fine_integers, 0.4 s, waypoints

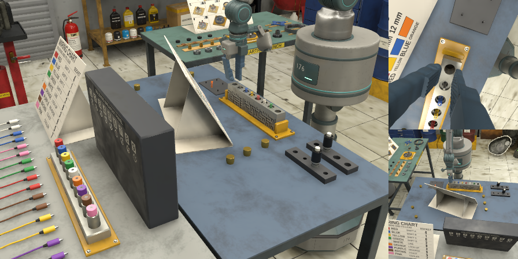R 508 -3 111, -2 0 -100, -100 -1 2, 22. Base. Camera 1344 1219 726, -40 -77 -50, -88 48 -2
50791,-290,11136,22175,-22058,-227,2218,0,0,0

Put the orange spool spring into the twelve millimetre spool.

51084,-15592,6872,22253,-22140,-90,2218,-2,26,0
